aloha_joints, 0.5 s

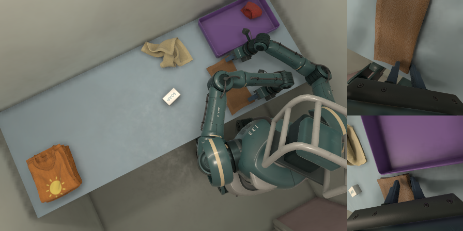R joints 51 28 -57 92 69 -77 41, 496 -49 830, 9 45 -89, 19 -89 -43, 30. L joints 82 -20 -105 80 94 -100 114, 273 -100 829, -8 41 -91, 19 -89 -42, 28. Torso joints 360. Base. Camera 129 351 2061, 13 -4 -99, -25 -97 0
[1.426, -0.357, -1.835, 1.392, 1.640, -1.741, 1.985, 0.26, 0.892, 0.490, -0.994, 1.606, 1.201, -1.350, 0.710, 0.27, 0.360, 0.000, 0.000, 0.000]

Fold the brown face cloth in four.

[1.435, -0.342, -1.816, 1.415, 1.637, -1.732, 1.990, 0.34, 0.895, 0.498, -0.985, 1.612, 1.212, -1.352, 0.705, 0.34, 0.360, 0.000, 0.000, 0.000]
